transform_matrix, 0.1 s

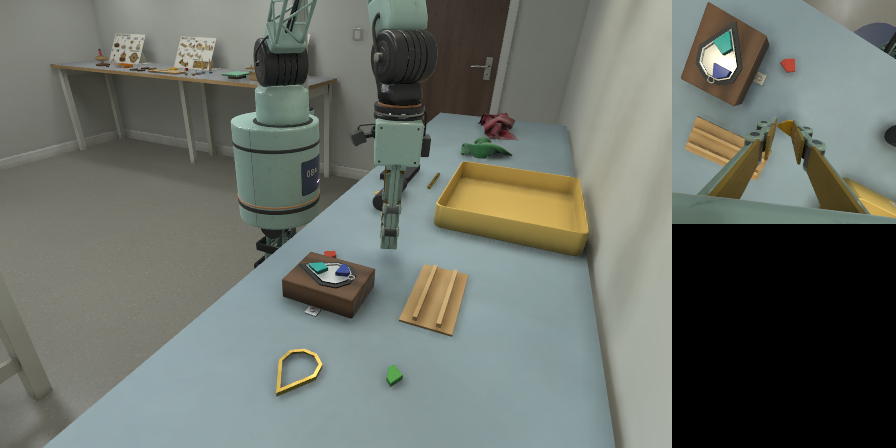R 548 -423 63, 1 0 -100, -35 94 -1, 30. Camera 759 -1137 462, -38 81 -46, 90 43 2
matrix: -0.936 -0.351 0.005 0.548 -0.351 0.936 -0.005 -0.423 -0.003 -0.006 -1.000 0.063; gripper: 0.030

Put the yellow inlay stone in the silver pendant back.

matrix: -0.998 -0.057 0.003 0.538 -0.057 0.998 -0.006 -0.445 -0.003 -0.006 -1.000 0.075; gripper: 0.029
